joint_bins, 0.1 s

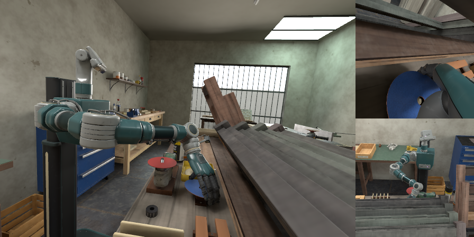R joints 90 21 -95 76 -125 89 -85, 673 -79 32, -3 -2 -100, 78 -63 -1, 96, tips 15 -20 118, 22 113 120, 4 109 122, -13 110 119, -28 106 101. Torso joints 573. Base. Camera 712 -644 354, -26 96 -11, 96 27 7

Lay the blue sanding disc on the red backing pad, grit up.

129 128 128 129 129 129 128 255 128 128 128 128 128 128 128 128 128 128 128 128 128 128 128 128 128 128 128
